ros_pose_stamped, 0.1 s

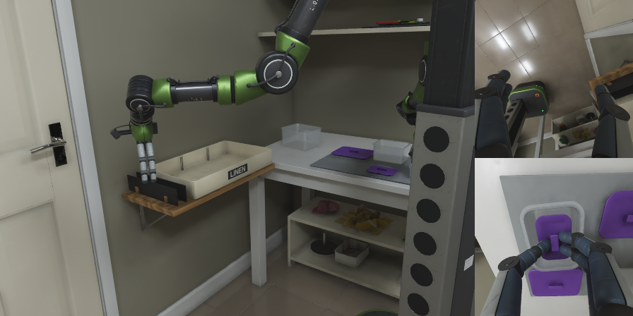R 222 -444 65, 1 0 -100, 94 33 1, 12, tips 0 -13 145, 12 16 146, -12 16 147. L 450 624 234, 2 1 -100, 96 -29 2, 126, tips 0 75 145, 12 -74 147, -12 -74 147. Base. Camera -596 1038 598, 78 -55 -30, -59 -81 -4
right_pose: {position: {x: 0.2224, y: -0.4443, z: 0.0646}, orientation: {x: 0.579, y: 0.816, z: 0.001, w: 0.005}}
right_gripper: {position: 0.0119}
right_thumb: {thumb_x: 0.0000, thumb_y: -0.0131, thumb_z: 0.1449}
right_index: {index_x: 0.0115, index_y: 0.0160, index_z: 0.1464}
right_middle: {middle_x: -0.0115, middle_y: 0.0158, middle_z: 0.1466}
left_pose: {position: {x: 0.4495, y: 0.6237, z: 0.2343}, orientation: {x: 0.803, y: 0.596, z: 0.013, w: 0.002}}
left_gripper: {position: 0.1261}
left_thumb: {thumb_x: 0.0000, thumb_y: 0.0752, thumb_z: 0.1454}
left_index: {index_x: 0.0115, index_y: -0.0741, index_z: 0.1465}
left_middle: {middle_x: -0.0115, middle_y: -0.0741, middle_z: 0.1465}
base: {forward: 0.0000, left: 0.0000, turn_left: 0.000}

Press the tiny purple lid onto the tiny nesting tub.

right_pose: {position: {x: 0.2219, y: -0.4438, z: 0.0665}, orientation: {x: 0.578, y: 0.816, z: 0.001, w: 0.005}}
right_gripper: {position: 0.0201}
right_thumb: {thumb_x: 0.0000, thumb_y: -0.0163, thumb_z: 0.1452}
right_index: {index_x: 0.0115, index_y: 0.0202, index_z: 0.1467}
right_middle: {middle_x: -0.0115, middle_y: 0.0208, middle_z: 0.1466}
left_pose: {position: {x: 0.4496, y: 0.6236, z: 0.2344}, orientation: {x: 0.803, y: 0.596, z: 0.013, w: 0.002}}
base: {forward: -0.0001, left: 0.0000, turn_left: 0.000}
